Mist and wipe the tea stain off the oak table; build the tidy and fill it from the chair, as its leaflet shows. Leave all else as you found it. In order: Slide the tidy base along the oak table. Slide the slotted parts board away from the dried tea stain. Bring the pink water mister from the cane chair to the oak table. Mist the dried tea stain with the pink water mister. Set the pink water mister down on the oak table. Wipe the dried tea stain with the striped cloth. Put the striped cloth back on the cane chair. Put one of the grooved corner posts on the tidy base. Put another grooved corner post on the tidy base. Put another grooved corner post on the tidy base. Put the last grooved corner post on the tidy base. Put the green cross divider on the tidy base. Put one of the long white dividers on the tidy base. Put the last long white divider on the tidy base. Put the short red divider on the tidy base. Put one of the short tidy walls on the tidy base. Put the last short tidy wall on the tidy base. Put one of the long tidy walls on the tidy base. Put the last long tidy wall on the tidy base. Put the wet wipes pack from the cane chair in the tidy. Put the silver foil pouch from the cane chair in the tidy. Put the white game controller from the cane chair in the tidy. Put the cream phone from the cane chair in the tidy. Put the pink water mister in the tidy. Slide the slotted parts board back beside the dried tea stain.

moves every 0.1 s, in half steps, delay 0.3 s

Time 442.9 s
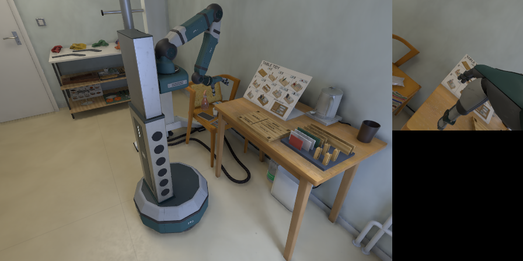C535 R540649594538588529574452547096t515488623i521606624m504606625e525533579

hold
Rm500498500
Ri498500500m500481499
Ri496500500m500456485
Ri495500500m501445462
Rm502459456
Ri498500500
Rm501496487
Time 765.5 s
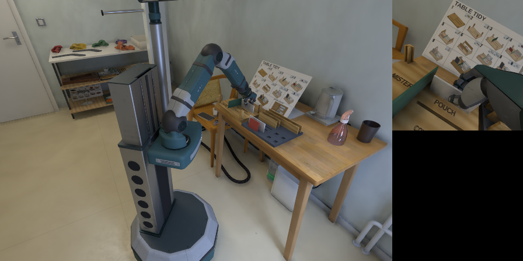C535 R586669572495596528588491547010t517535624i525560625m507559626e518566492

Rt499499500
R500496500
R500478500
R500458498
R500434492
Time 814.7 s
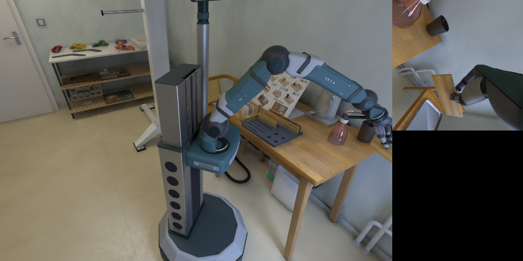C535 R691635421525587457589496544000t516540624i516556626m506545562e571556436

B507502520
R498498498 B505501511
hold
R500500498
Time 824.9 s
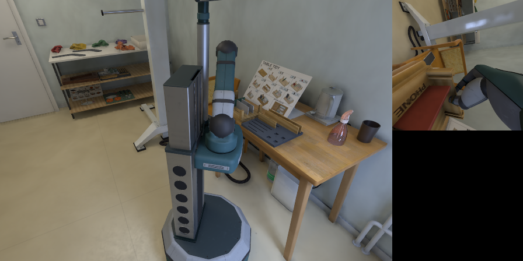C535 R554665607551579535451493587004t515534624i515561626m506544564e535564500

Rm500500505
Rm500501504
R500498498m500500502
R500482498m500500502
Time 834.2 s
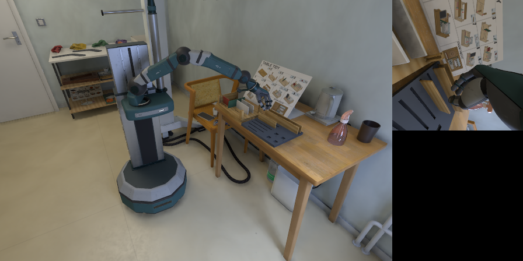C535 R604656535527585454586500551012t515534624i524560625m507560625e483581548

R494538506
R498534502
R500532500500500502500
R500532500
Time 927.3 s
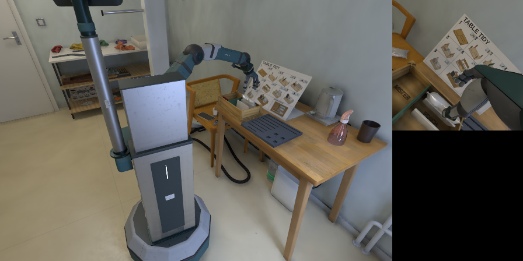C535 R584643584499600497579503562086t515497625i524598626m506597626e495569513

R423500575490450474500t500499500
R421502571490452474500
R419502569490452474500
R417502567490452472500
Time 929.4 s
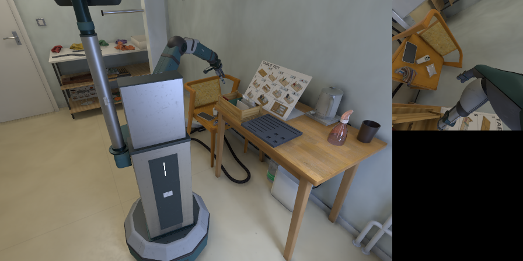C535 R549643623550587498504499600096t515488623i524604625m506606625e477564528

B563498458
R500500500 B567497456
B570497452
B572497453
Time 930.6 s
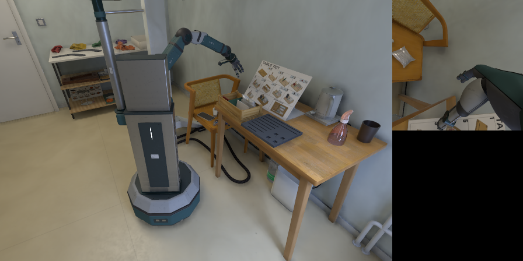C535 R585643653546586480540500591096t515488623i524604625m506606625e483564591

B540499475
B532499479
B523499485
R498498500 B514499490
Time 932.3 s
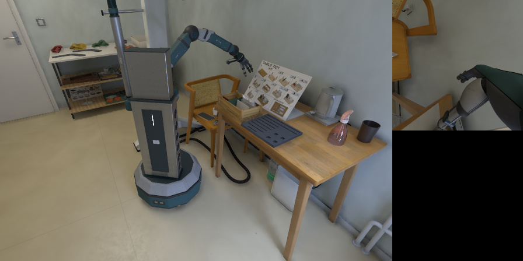C535 R601651666543586474552500586096t515488623i524604625m506606625e494566619

R467598546500490500500
R467600548500490500500
R467600548500490500500
R467598548502490500500
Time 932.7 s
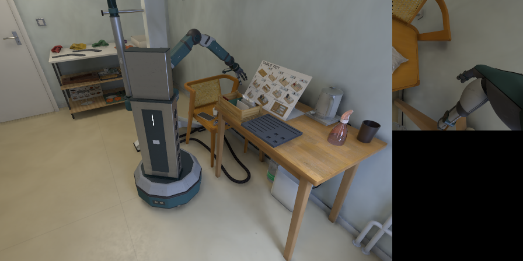C535 R595669674545586476547500588096t515488623i524604625m506606625e497572624

R467598546502492500500
R467598546500490500500
R467600548500490500500
R467600548500490500500
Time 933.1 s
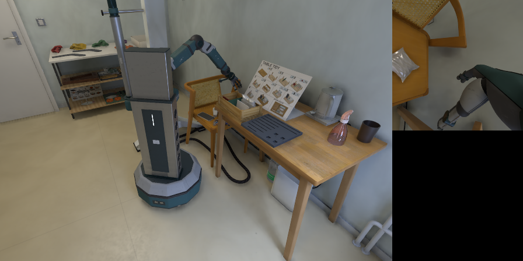C535 R588690683546586479541500591096t515488623i524604625m506606625e501582632

R467598546500490500500
R467598546500490498500
R465598548502490498500
R465600548502490500500
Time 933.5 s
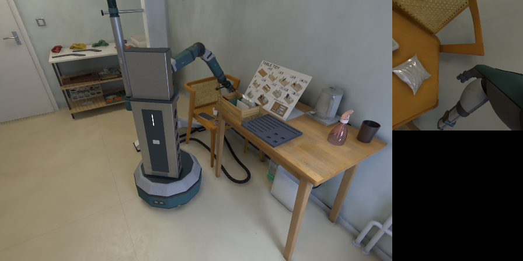C535 R582711693547587482535500594096t515488623i524604625m506606625e504596640

R472576538
R486538518500496500500
hold
R496500502
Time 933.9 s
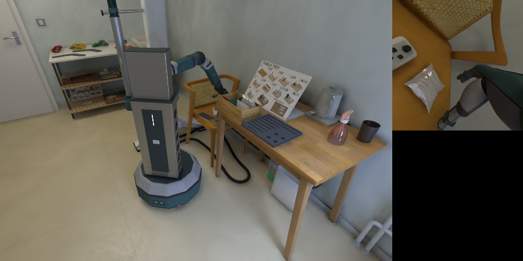C535 R574734703548586486527501596096t515488623i524604625m506606625e504617648

hold
hold
hold
hold
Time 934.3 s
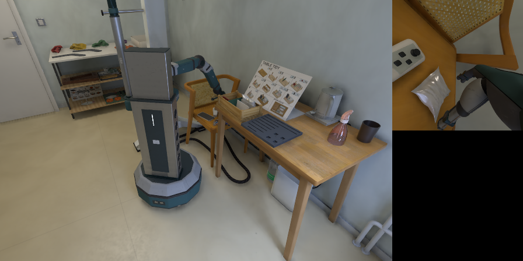C535 R573736705549586486526500596096t515488623i524604625m506606625e504618649

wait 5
R502532508500498498500
R502562514500496496500
R500574510
R500562504500498498500
R500548502
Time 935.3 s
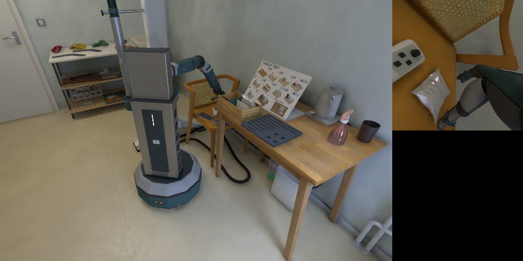C535 R573741706549586487526500597096t515488623i524604625m506606625e504625649

R498534502
R498516500
R498506500
hold
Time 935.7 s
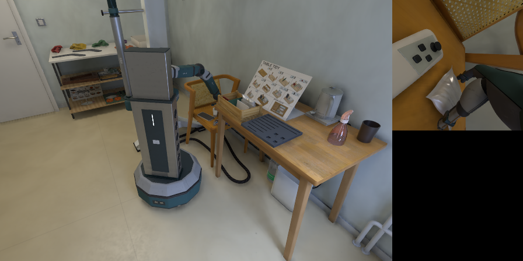C535 R574752707550585487524500597096t515488623i524604625m506606625e503635649

R500500500
hold
Rt500517501i500488500m500488500
hold
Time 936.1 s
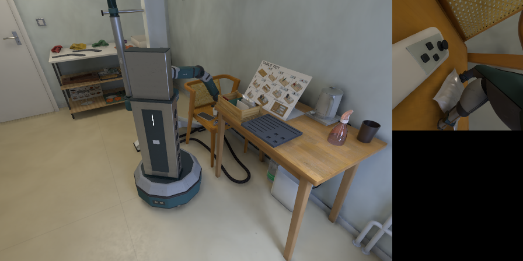C535 R574754707550585487524500597096t515488623i524604625m506606625e503637649

Rt500514501i500489500m500488500
Rt500513500i500489500m500488500
Rt500507500i500487500m500488500
Rt500506500i500488500m500488500
Rt500505500i500495500m500495500
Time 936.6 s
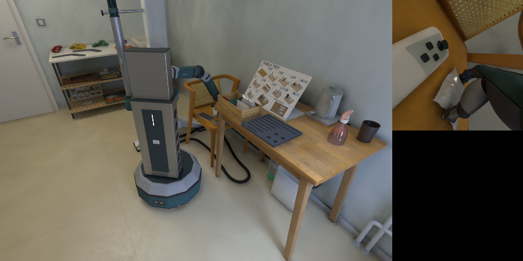C535 R574754707550585487524500597075t515503624i524592625m506594625e503637649

Ri500496500m500495500
hold
Rt500505500
hold
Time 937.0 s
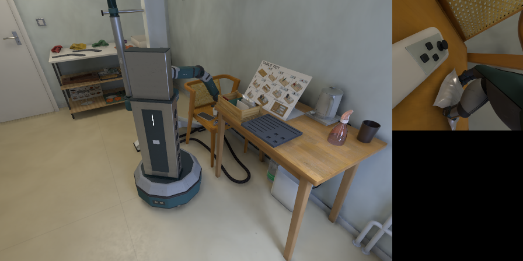C535 R574754707550585487524500597059t515509624i524582625m506583626e503637649

Rt500503500
Rt501507500i500496500m500496499
hold
Rm500496499
Rt500506500i500496500m500496500
Ri500496500
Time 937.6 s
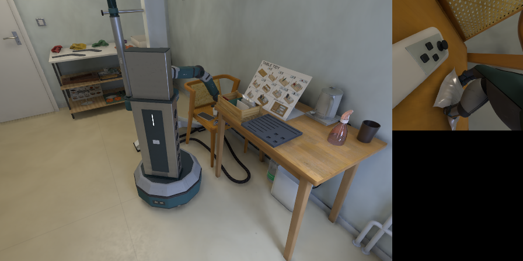C535 R574754707550585487524500597054t515512624i523580625m506580625e503637649

Rt500506500i500496500m500496500
Rt500505499
Rt500503500
hold
hold
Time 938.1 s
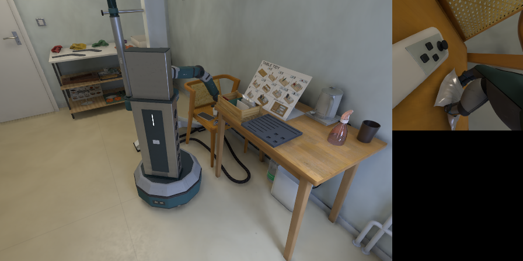C535 R574754707550585487524500597048t515515625i523578625m507578625e503637649

Rt500502500
R502502500
Rt500501500
hold
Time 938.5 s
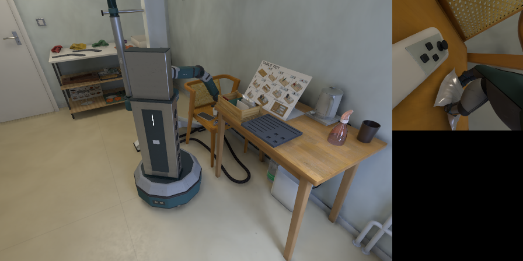C535 R574754707550585487524500597047t515515625i523577626m507577625e503637649

R500502498
Rm500499500
hold
R500496498
R500486498
R502470500
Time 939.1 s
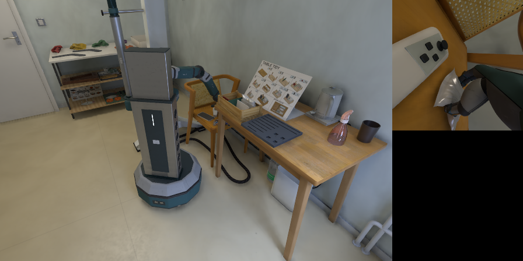C535 R574754707551585487524500597048t515514625i523577626m507577625e503637649

R502454500
R502444500
R500442500
R500452500
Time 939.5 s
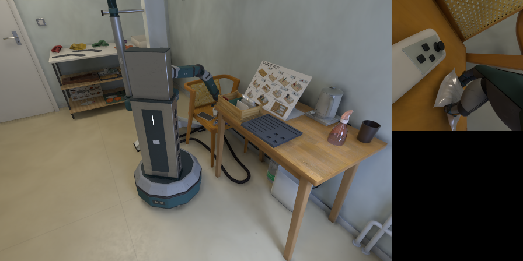C535 R574750707551585487524500597048t515514625i523577626m507577626e503631649

R500474500
hold
hold
hold
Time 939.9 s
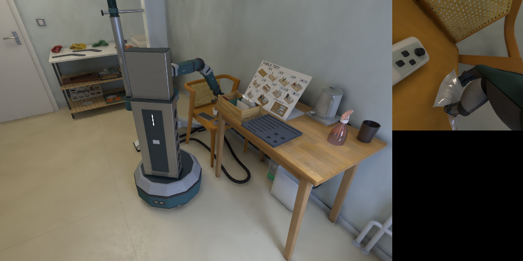C535 R574740707551585488524500597048t515514625i523577626m507577626e503623649

hold
hold
hold
hold
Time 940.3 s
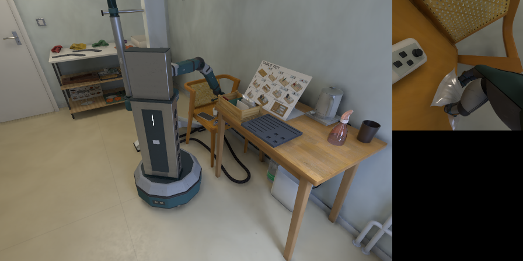C535 R574739707550585487524500597048t515514625i523577626m507577626e503622649

hold
hold
R498458480504506502500
R494418460508512504500
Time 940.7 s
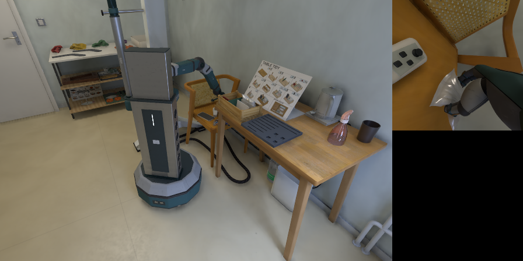C535 R574739707550585487524500597048t515514625i523577626m507577626e503622649

R489396450510516506500
R489400450510516506500
R491400448510516506500
R491400446510518506500
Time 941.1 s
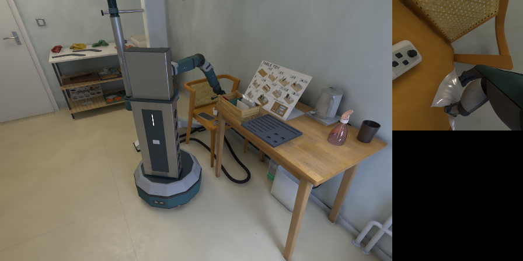C535 R573731703549586488528497596048t515514625i523577626m507577626e503613648

R491400448510518506500
R493400446510518506500
R491398446508516506500
R491398446508516506500
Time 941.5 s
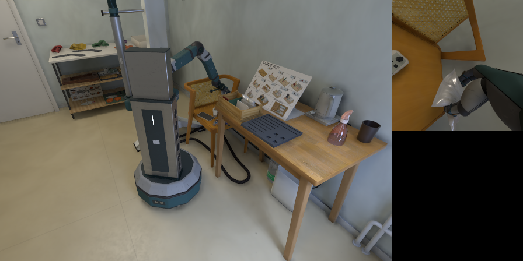C535 R570708692544589489541490591048t515514625i523577626m507577626e499586639

R491400446510518506500
R491400446510518506500
R493398448510518506500
R491398448510518506500
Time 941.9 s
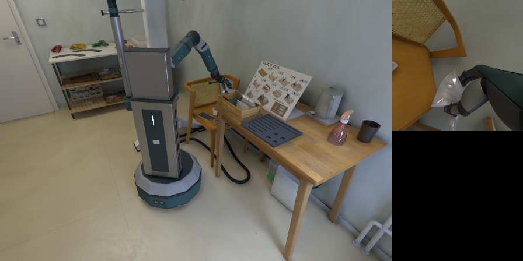C535 R568689683540591491550486585048t515514625i523577626m507577626e494572631

R491400446510518504500
R491400446510518504500
R491400448510518504500
R493400446512520506500
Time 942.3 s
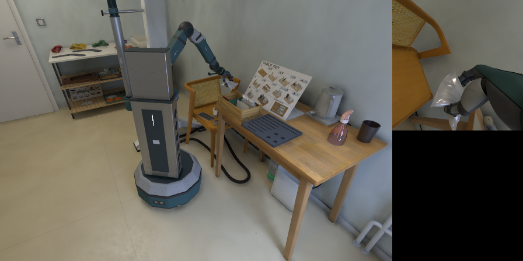C535 R566666671535593494563481576048t515514625i523577626m507577626e480555617

R495404440514524506500
R501412430518530506500
R511432416526538506500
R521452406532546506500
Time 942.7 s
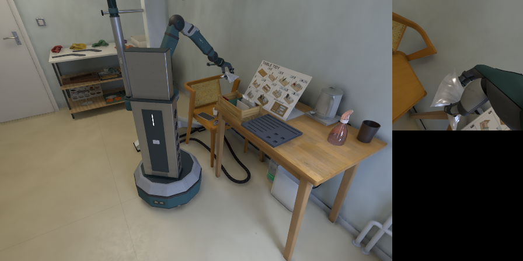C535 R564648662532595497571478566048t515514625i523577626m507577626e469548609

R529476402536550506500
R533492400536550506500
R531500398538550504500
R529502398540550502500
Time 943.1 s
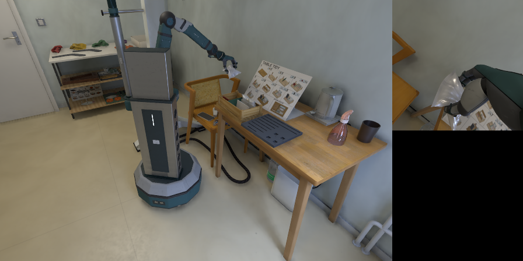C535 R565633646529596507587471541048t515514625i523577626m507577626e458543601

R523502396540550500500
R519504394540550500500
R515504392540550498500
R511504390540548496500
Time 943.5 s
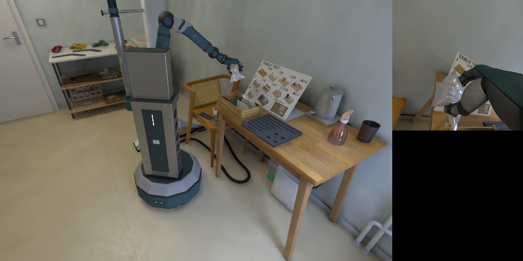C535 R571632627531592523595468499048t515514625i523577626m507577626e458543597

R507504390542548492500
R503506390542548492500
R499506390542546490500
R495506390542546488500
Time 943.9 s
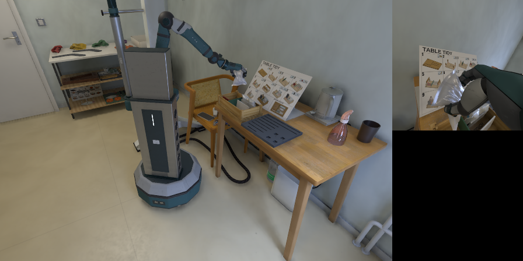C535 R575632607543583537587474458048t515514625i523577626m507577626e458543594

R493510390542546486500
R499520396540542486500
R523546422528530490500
R543566451514514494500
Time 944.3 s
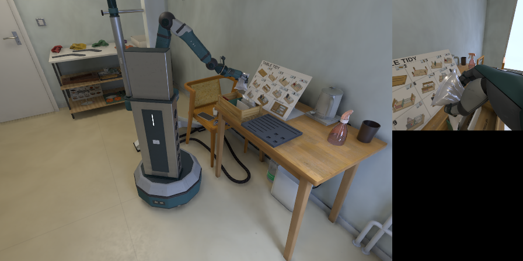C535 R576632583564564543562489423048t515514625i523577626m507577626e460543590

R536554476504506498500
R514522488
hold
hold
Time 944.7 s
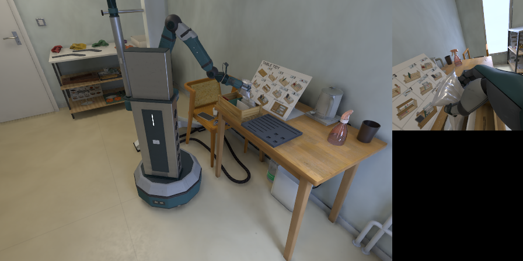C535 R580640570575553541548500412048t515514625i523576626m507577626e471547586

hold
hold
hold
hold
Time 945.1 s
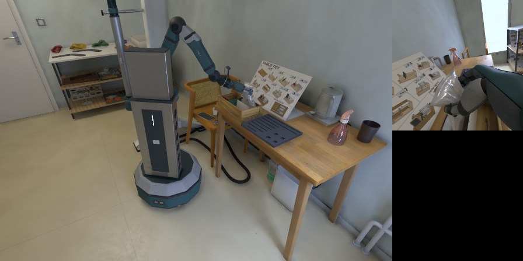C535 R582642569575552540547500412048t515514625i523576626m507577626e474549585

hold
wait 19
R494516498
R488532496500502500500
R490536498
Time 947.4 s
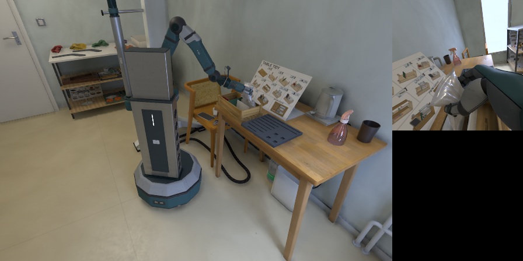C535 R582642569575552540547500412048t515514625i523576626m507577626e474549585

R494528500
R498526500
R500526500
R500528500
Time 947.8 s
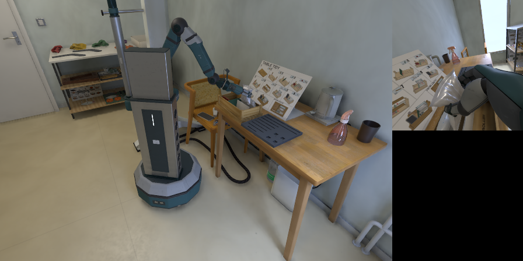C535 R580648568575552540547500412048t515514625i523576626m507577626e478551584

R500528500
R500530500
R500530500
R500528500
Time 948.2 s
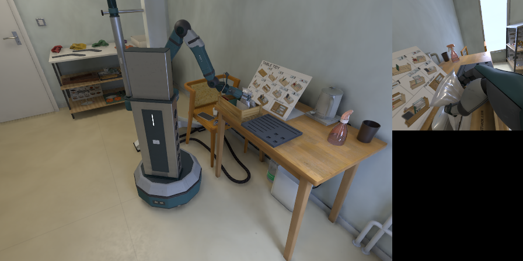C535 R580654569575552540547500412048t515514625i523576626m507577626e483554582

R500526500
R500516500
hold
R498500500
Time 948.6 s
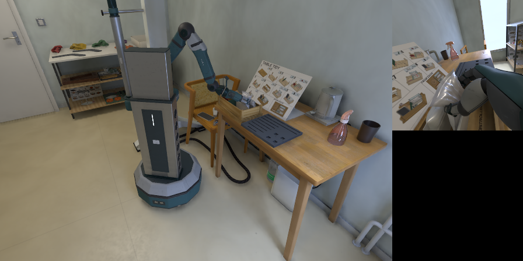C535 R580660568575552540547500412048t515514625i523576626m507577626e488557581

hold
hold
R500500500
hold
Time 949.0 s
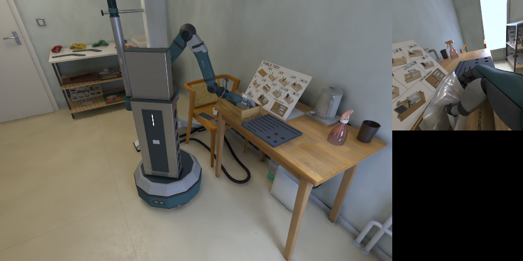C535 R580661568575552540547500412048t515514625i523576626m507577626e489557581

Rt500496500i500505501m500505500
Rt500485501i501517502m500517501
Rt500478499i500525499m500525500
Rt500481498i500518498m500522499
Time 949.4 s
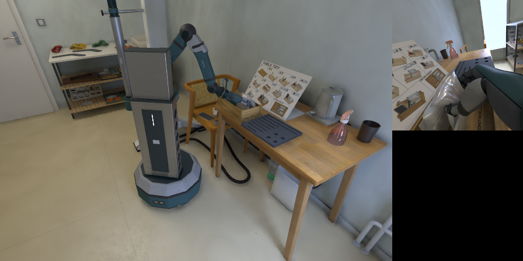C535 R580661568575552540547500412048t515514625i523577626m507577626e489557581

Ri500511498
hold
hold
hold
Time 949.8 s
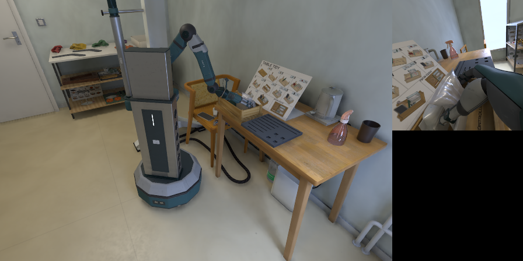C535 R580661568575552540547500412094t515492624i524601625m507602626e489557581

hold
hold
hold
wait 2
R484488492500502500500
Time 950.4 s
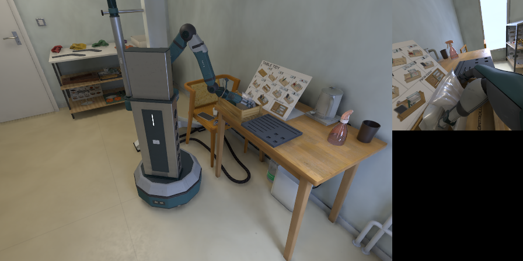C535 R580661568575552540547500412096t515490623i524604625m507604625e489557581

R468476484500506500500
R458464478500506500500
R456456479500508500500
R456436479500508500500
R460424478500508500500
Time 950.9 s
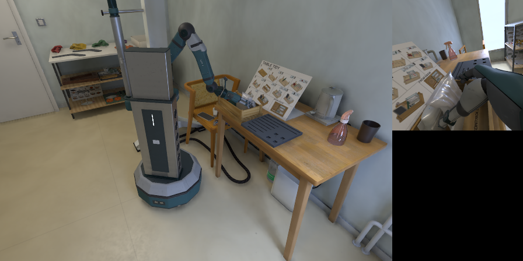C535 R577659567576552539545500411096t515490623i524604625m507604625e485555581

R474444486
hold
hold
hold
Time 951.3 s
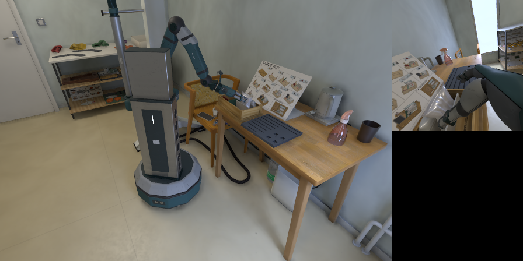C535 R567645562578552534540500408096t515490623i524604625m507604625e467546584

R502486500490494514500t500509501i500494500m500494500
R504470500482486528500t500515501i500487500m500487500
R504462500478482536500t500514500i500488500m500487500
R504462500478478538500t500511500i500488500m500488500
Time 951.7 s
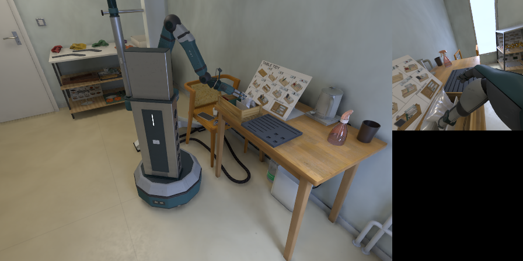C535 R567644561578552534540500408096t515490623i524604625m507604625e467546584

R506462500478476538500t500510500i500488500m500488500
R506462502480476536500i500495500m500494500
R504476502488484524500t500505500i500495500m500495500
Ri500498500m500499500
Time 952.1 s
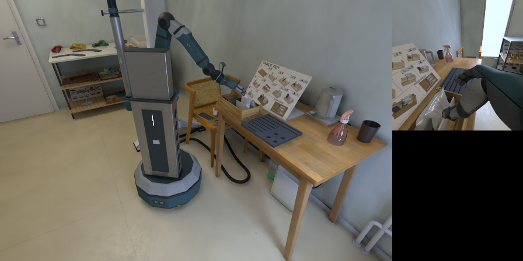C535 R567638561560573533551498414070t515505624i524589625m507590625e458543587

R500500500t501510499i499494499m500495499
Rt500503500i500498500m500498500
Rt501510499i500494500m500494500
Rt500495501i500502501m500500501
